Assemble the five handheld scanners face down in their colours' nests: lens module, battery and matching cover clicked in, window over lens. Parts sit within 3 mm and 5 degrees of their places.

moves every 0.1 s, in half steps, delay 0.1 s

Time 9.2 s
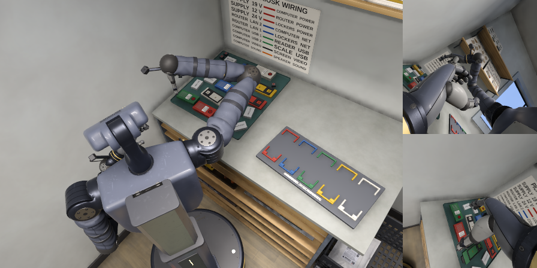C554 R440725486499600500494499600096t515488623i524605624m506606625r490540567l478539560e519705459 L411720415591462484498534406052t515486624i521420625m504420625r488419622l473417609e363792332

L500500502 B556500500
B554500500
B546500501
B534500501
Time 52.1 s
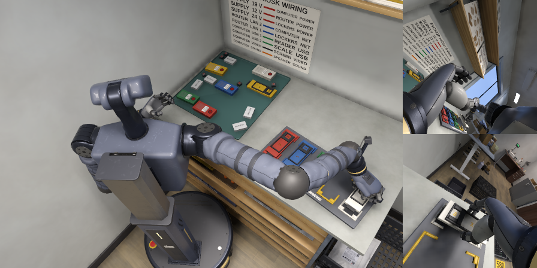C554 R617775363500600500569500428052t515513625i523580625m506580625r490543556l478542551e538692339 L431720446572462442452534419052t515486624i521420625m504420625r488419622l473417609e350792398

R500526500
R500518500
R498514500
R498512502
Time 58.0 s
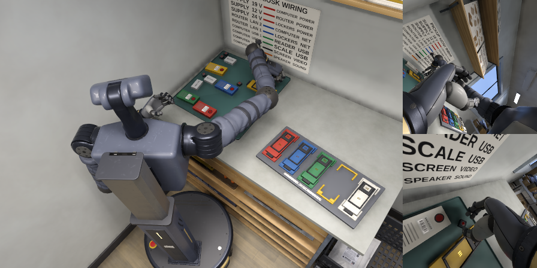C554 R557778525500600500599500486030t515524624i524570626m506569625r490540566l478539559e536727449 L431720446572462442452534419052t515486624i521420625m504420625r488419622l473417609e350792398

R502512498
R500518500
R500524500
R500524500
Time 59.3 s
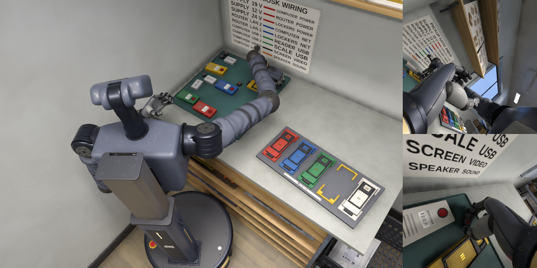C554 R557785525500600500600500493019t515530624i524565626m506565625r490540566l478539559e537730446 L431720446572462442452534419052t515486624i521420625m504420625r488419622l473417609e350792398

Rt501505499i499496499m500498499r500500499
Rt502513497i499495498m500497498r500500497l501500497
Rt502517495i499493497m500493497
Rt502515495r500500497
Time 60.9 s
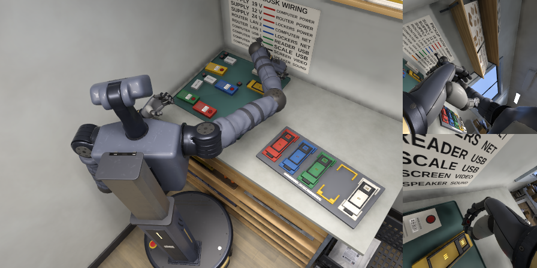C554 R561769520500600500600500496017t515531624i524563626m506564625r490542557l478541552e544723440 L431720446572462442452534419052t515486624i521420625m504420625r488419622l473417609e350792398

R568494407498484502500
R572500399498484502500
R570500399500484500500
R566500399500482500500
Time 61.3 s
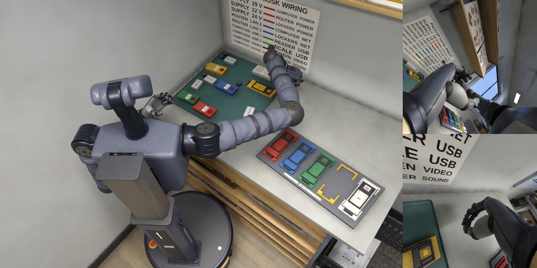C554 R577767498500600500600500509017t515531624i524563626m506564625r490542556l478542551e557718411 L431720446572462442452534419052t515486624i521420625m504420625r488419622l473417609e350792398

R564498398500482502500
R564498396500484502500
R562500394500484500500
R556500393500484500500
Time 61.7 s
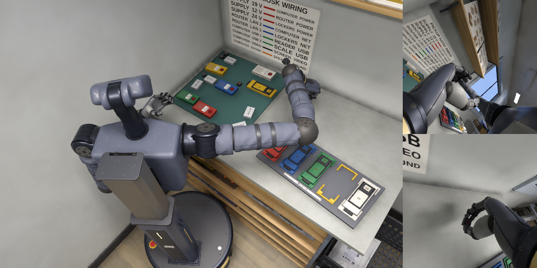C554 R589767478500600500598500520017t515531624i524563626m506564625r490542556l478542551e560712392 L431720446572462442452534419052t515486624i521420625m504420625r488419622l473417609e350792398

R554498393500484500500e483458398
R553498391500482500500
R549500388500482500500
R545500385500484500500
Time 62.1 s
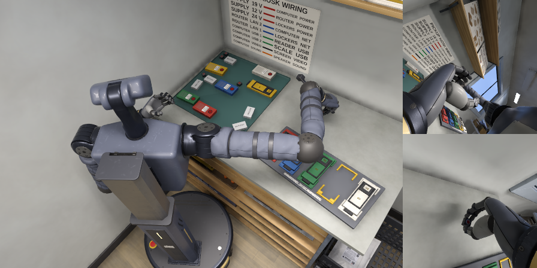C554 R603767451500600499594500535017t515531624i524563626m506564625r490542556l478542551e555700365 L431720446572462442452534419052t515486624i521420625m504420625r488419622l473417609e350792398

R543500387502484502500
R539498385500484500500e460476429
R537498384500484500500e459488433
R533500384500484500500e460494440
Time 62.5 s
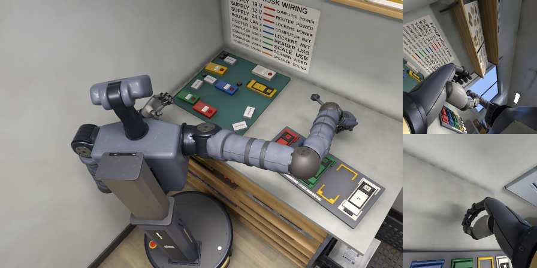C554 R611767429500600500590500544017t515531624i524563626m506564625r490542556l478542551e548695353 L431720446572462442452534419052t515486624i521420625m504420625r488419622l473417609e350792398

R531500383500482500500e462510442
R530498381500482500500
R528500381500482500500
R524502382498482500500
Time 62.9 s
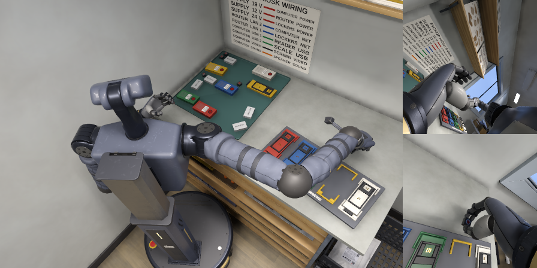C554 R619766400500600500582500557017t515531624i524563626m506564625r490542556l478542551e538699337 L431720446572462442452534419052t515486624i521420625m504420625r488419622l473417609e350792398

R523506386498484500500
R519514402500486500500
R514522419500488500500
R510524445498490500500
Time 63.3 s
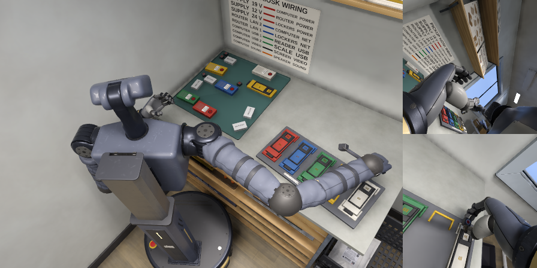C554 R623769377500600501576500565017t515531624i524563626m506564625r490542556l478542551e533710331 L431720446572462442452534419052t515486624i521420625m504420625r488419622l473417609e350792398

R507518469498494500500
R504508486
R501502496
hold
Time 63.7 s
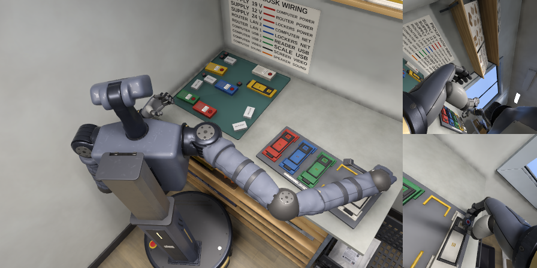C554 R624772371500600500573500568017t515531624i524563626m506564625r490542556l478542551e533713331 L431720446572462442452534419052t515486624i521420625m504420625r488419622l473417609e350792398

hold
R500510500
R500520500500502500500
R500520502
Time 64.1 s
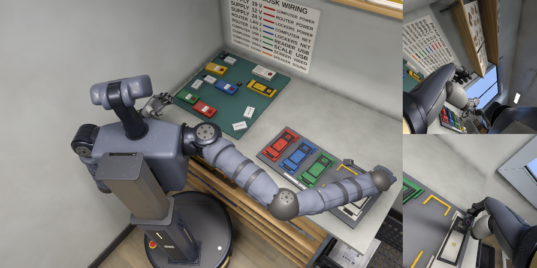C554 R624773371500600500573500568017t515531624i524563626m506564625r490542556l478542551e533713331 L431720446572462442452534419052t515486624i521420625m504420625r488419622l473417609e350792398

R500516502
R498514500
R498510498
R500506498
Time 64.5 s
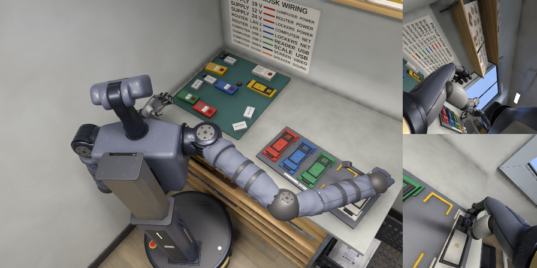C554 R624777371500600500574500568017t515531624i524563626m506564625r490542556l478542551e533715332 L431720446572462442452534419052t515486624i521420625m504420625r488419622l473417609e350792398

R500506500
hold
hold
hold
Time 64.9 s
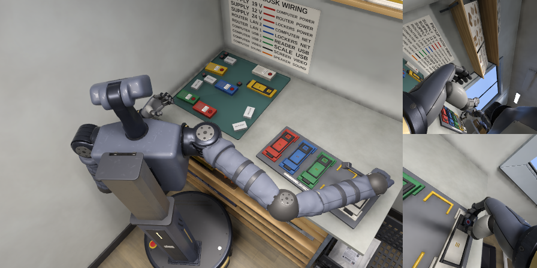C554 R624778371500600500574500568017t514531624i524563626m506564625r490542556l478542551e533716332 L431720446572462442452534419052t515486624i521420625m504420625r488419622l473417609e350792398

R500500500t501508498i499496499m500496499
R500498500t499500500i500499500m500499500
Rt500498500i500502500m500501500
R500498500t500497500i500503500m500503500
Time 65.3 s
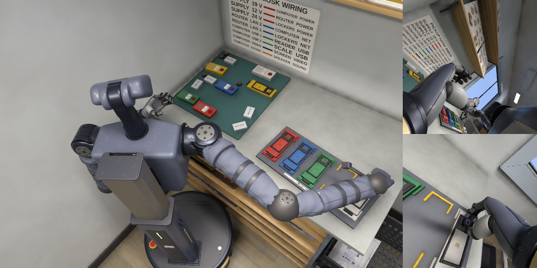C554 R624778371500600500574500568020t514529625i524564626m506564626r490542556l478542551e533716332 L431720446572462442452534419052t515486624i521420625m504420625r488419622l473417609e350792398

Rt500497500i500504500m500504500
R500496500
R500486500i500502500m500501500r500500503l500499503
R500478502t501499500r500499504
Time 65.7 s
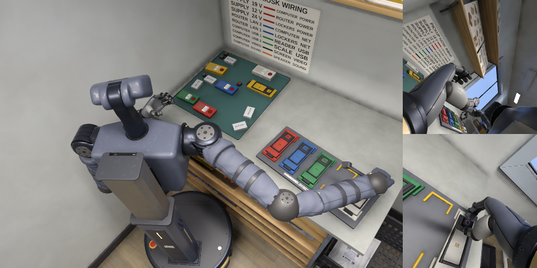C554 R624777371500600500574500568026t514527624i524567626m506568626r490542556l478542551e533716332 L431720446572462442452534419052t515486624i521420625m504420625r488419622l473417609e350792398

R509480507r500498507l501498506
R520490515l500499503
R524500518r500500504l500500503
R518506513r500500502l500500502
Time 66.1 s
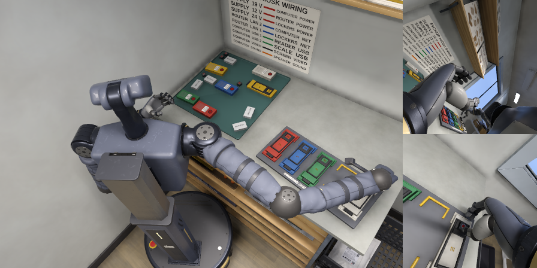C554 R627774373500600500574500568026t515526624i524568626m506568626r490540563l478540556e535714333 L431720446572462442452534419052t515486624i521420625m504420625r488419622l473417609e350792398

R509510505r500500502
R502512502r500500502
R500516500r500500502l501500501
R500522500
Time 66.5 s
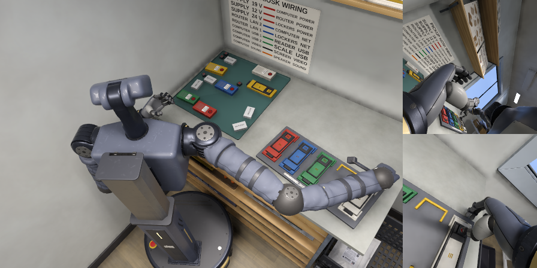C554 R629775374500600500574500567026t515526624i524568626m506568626r490541565l478540558e538715336 L431720446572462442452534419052t515486624i521420625m504420625r488419622l473417609e350792398

R500530500
R502536500l500499501
R502536498t502498501
R504536499
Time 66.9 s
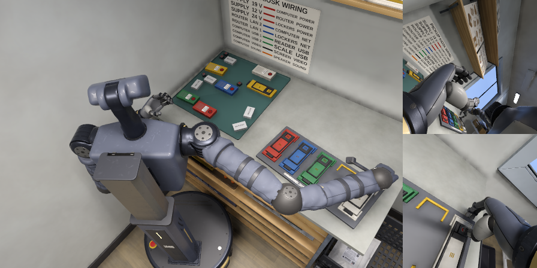C554 R628776374500600500574500567025t513527623i524568626m506568626r490541566l479539559e538716336 L430720446572462442453534419052t515486624i521420625m504420625r488419622l473417609e350792398

hold
Rt503497502
R504532499t504497502
R504512499
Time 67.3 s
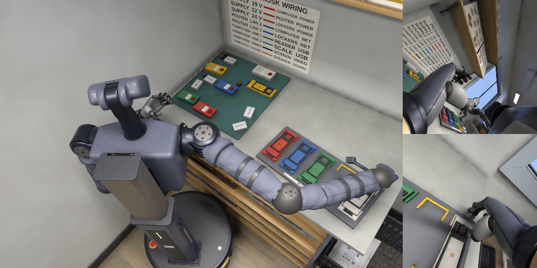C554 R628776374500600499574501567025t513527623i524568626m506568626r490541566l478539559e538716337 L430720446572462442453534419052t515486624i521420625m504420625r488419622l473417609e350792398

R504488501t505491502i500504500m500505500
R498460516t505480501i500513500m500513500
R487438532t501477500i500520500m500520500
R475452557502498498500t498485499
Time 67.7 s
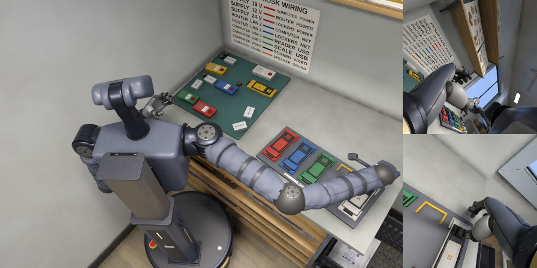C554 R629771377499600499574501568046t518515625i524576626m506576626r490541566l478539559e538713336 L432720446572462442452534419052t515486624i521420625m504420625r488419622l473417609e350792398

R470482578t497494499
R469500599500498500500
R463504610500498500500t499501500e515460520
R457500615500496500500e522462530
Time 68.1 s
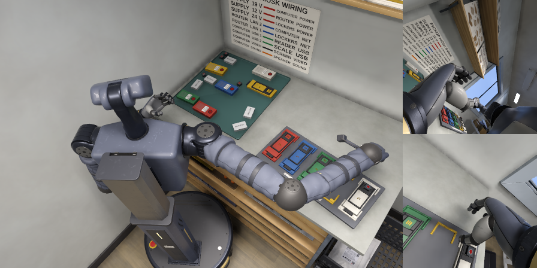C554 R621767398500600500573500569068t515505624i524588626m506588626r490541566l478539559e539704338 L432720446572462442452534419052t515486624i521420625m504420625r488419622l473417609e350792398

R454498617500496500500
R454500617
R453502612500498500500
R449500612500496500500
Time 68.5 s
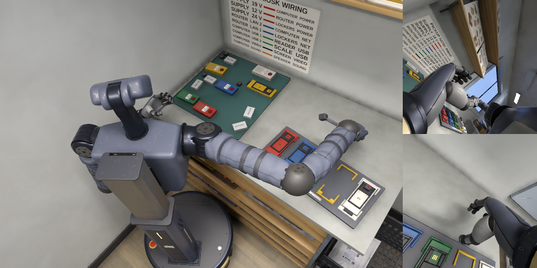C554 R611767423500600499571500570068t515505625i524588626m506588626r490541566l478539559e545698347 L431720446572462442452534419052t515486624i521420625m504420625r488419622l473417609e350792398

R447500611
R445500609502498500500e529510549
R442500607502498500500e531522553
R440500606500498500500
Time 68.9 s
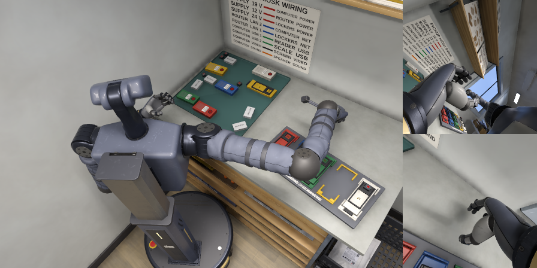C554 R601767444500600500570500572068t515505625i524588626m506588626r490541566l478539559e550698355 L431720446572462442452534419052t515486624i521420625m504420625r488419622l473417609e350792398

R436500606500496500500
R432500603
R430500601500498500500
R429500599500498500500
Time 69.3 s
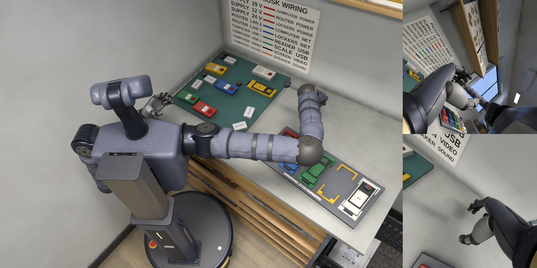C554 R585767470500600500568500573068t515505625i524588626m506588626r490541566l478539559e558704373 L431720446572462442452534419052t515486624i521420625m504420625r488419622l473417609e350792398

R425500596500496500500
R421500593
R421500593500498500500
R419500593500496500500
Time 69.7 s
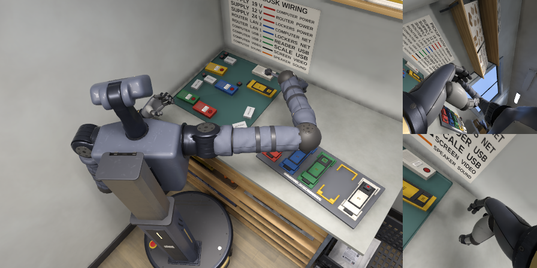C554 R568767491500600499567501575068t515505625i524588626m506588626r490541566l478539559e560712392 L431720446572462442452534419052t515486624i521420625m504420625r488419622l473417609e350792398

R418500591
R418502589
R419510585500498498500e477524598
R428528574500496498500
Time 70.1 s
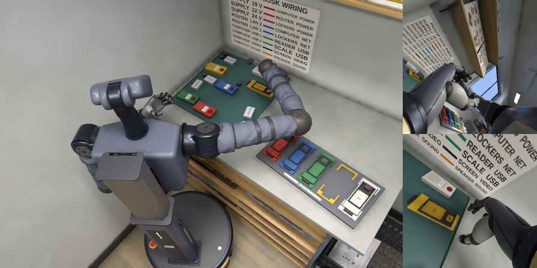C554 R550768511500600499565501576068t515505625i524588626m506588626r490541566l478539559e557719414 L431720446572462442452534419052t515486624i521420625m504420625r488419622l473417609e350792398

R443542560
R460546539
R476536523
R491518509
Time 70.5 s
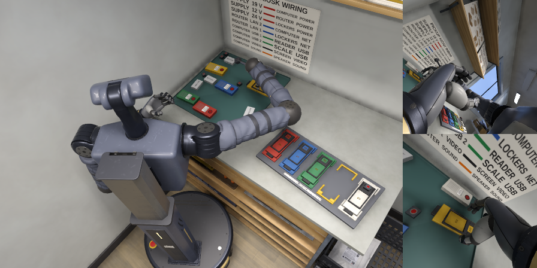C554 R541776520500600499564500577068t515505625i524588626m506588626r490541566l478539559e553723424 L431720446572462442452534419052t515486624i521420625m504420625r488419622l473417609e350792398

R498506502
hold
hold
R500510500502498502500
R500522500
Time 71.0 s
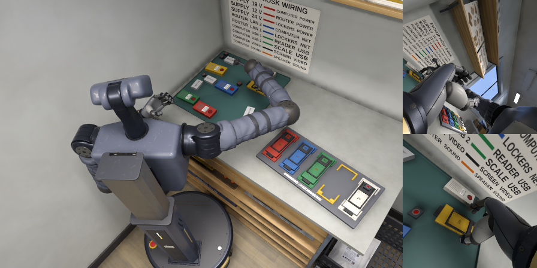C554 R540777521501600499564500577068t515505625i524588626m506588626r490541566l478539559e552724425 L431720446572462442452534419052t515486624i521420625m504420625r488419622l473417609e350792398

R500528500
R498528500
R500524500
R500518500
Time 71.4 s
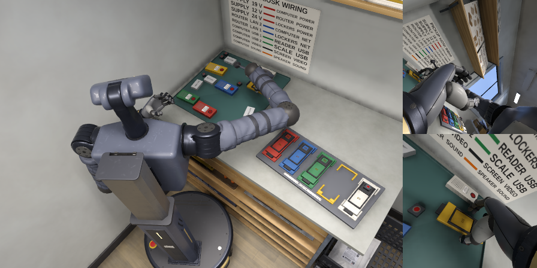C554 R540783521500600500564500577068t515505625i524588626m506588626r490541566l478539559e552726425 L431720446572462442452534419052t515486624i521420625m504420625r488419622l473417609e350792398

R500510500
R500504500
hold
Rt500503500i500497500m500496500
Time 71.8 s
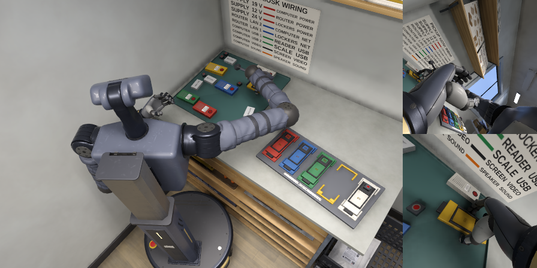C554 R540785521500600500564500577068t515505625i524588626m506588626r490541566l478539559e551727425 L431720446572462442452534419052t515486624i521420625m504420625r488419622l473417609e350792398

Rt500511500i500490500m500488500
Ri500490500m500488500
Rt500510500i500490500m500489500
Rt500504500i499499500m500497499
